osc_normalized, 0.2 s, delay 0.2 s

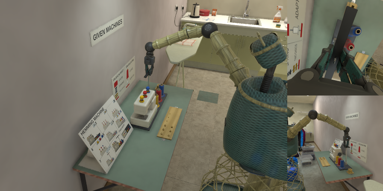R 823 -547 1027, 1 0 -100, -100 6 -1, 21. Base. Camera 406 1213 1933, 21 -82 -54, -96 -26 2

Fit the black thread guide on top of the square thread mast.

[-0.015, -0.015, 0.001, 0.000, 0.000, 0.000, 0.99, 0.000, 0.000, 0.000]
